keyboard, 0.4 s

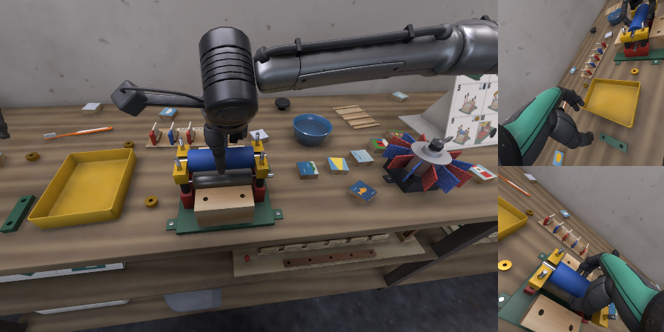R -49 273 294, -1 100 0, -14 -1 99, 46, tips 16 15 125, 25 76 126, 6 76 126, -10 43 57, -22 42 51. L -448 218 260, -1 100 -1, -51 -1 -86, 53, tips 15 -13 125, 23 -84 126, 6 -80 126, -10 -40 66, -21 -39 60. Base. Head -7 36. Camera 393, 2 71 70, 100 -2 0

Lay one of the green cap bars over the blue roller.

R> d30 r57 w6 q1 z12 index -1 0 0 middle 0 2 0 ring 0 0 4 little 1 0 2 L> a79 f54 s28 e10 x14 thumb 0 -5 0 index 0 8 0 middle 0 2 0
